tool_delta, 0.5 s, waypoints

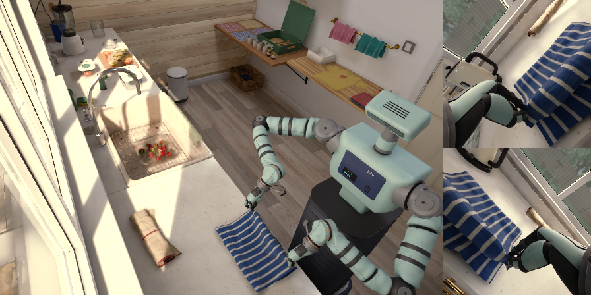R 194 1074 790, -2 100 -1, -86 -2 -51, 0, tips 13 32 105, 18 41 105, 2 39 105. L 326 1077 538, -2 100 -1, 86 2 51, 0, tips 14 -29 104, 18 -41 105, 3 -36 104. Base. Camera 2063, 4 67 74, 100 -6 0

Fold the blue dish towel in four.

R500479516502500500500t502522490i498487494m502494497 L500521515497499500500t501481492i498515493m501504498 B500500500
